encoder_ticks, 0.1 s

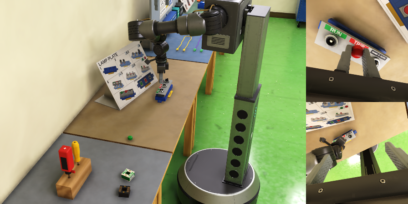R joints 150 1 -132 106 -35 48 -155, 452 -50 502, 0 0 -100, -14 -99 0, 110. L joints 80 12 -116 109 -67 -18 -150, 392 102 94, 0 0 -100, 41 -91 0, 23. Torso joints 886. Base. Camera -379 1968 1166, 35 -78 -52, -92 -40 0
3749,2056,551,3251,1652,2591,285,110,2958,2183,733,3292,1287,1841,347,23,886,0,0,2048

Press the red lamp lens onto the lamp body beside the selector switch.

3749,2057,551,3251,1652,2590,284,110,2956,2181,732,3294,1286,1839,351,0,886,0,0,2048
